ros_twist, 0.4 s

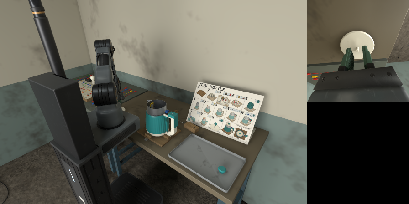R 359 305 82, -1 0 -100, -100 3 1, 26. Base. Camera -402 -687 736, 68 56 -47, 61 -79 -6

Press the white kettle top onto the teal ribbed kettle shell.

twist: {linear: {x: 0.012, y: 0.056, z: -0.059}, angular: {x: 0.00, y: -0.02, z: 0.10}}
gripper: {position: 0.026}
cmd_vel: {linear: {x: 0.000, y: 0.000}, angular: {z: 0.000}}
